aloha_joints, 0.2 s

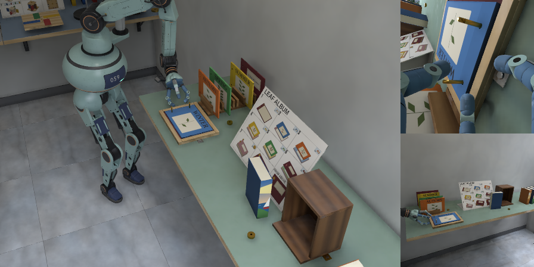R joints -27 56 124 -118 73 15, 477 32 44, 75 -55 -38, -18 37 -91, 51, tips 0 -29 147, 35 22 149, -26 15 147. Torso joints 293. Base. Camera 1645 -1312 1198, -49 63 -61, 79 61 0
[-0.473, 0.969, 2.162, -2.058, 1.276, 0.253, 0.36, 0.000, -0.029, 0.147, 0.035, 0.022, 0.149, -0.026, 0.015, 0.147, 0.293, 0.000, 0.000, 0.000]

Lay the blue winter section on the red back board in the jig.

[-0.535, 0.982, 2.169, -2.022, 1.342, 0.494, 0.33, 0.000, -0.029, 0.147, 0.027, 0.020, 0.147, -0.026, 0.015, 0.147, 0.293, 0.000, 0.000, 0.000]
